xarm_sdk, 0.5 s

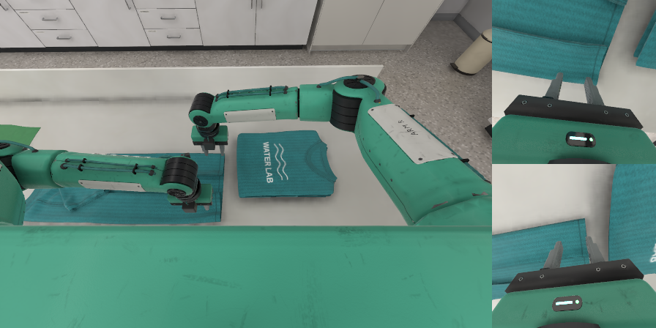R 528 115 867, 0 0 -100, 0 -100 0, 47. L 326 150 869, 0 1 -100, 0 -100 -1, 44. Base. Head 0 60. Camera 122 2 1491, 50 0 -87, 0 -100 0
right.set_servo_cartesian([528.2, 115.5, 867.1, 179.8, 0.1, 0.2])
right.set_gripper_position(362)
left.set_servo_cartesian([325.6, 150.3, 868.8, -179.6, 0.2, 0.2])
left.set_gripper_position(340)
base.move(0.0, 0.0, 0.0)
head.move(0.0, 60.1)

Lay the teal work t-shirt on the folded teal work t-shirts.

right.set_servo_cartesian([528.0, 131.4, 866.9, 179.9, 0.1, 0.2])
left.set_servo_cartesian([325.6, 150.3, 868.9, -179.5, 0.2, 0.2])
base.move(0.0, -15.6, 0.1)
head.move(0.0, 59.9)
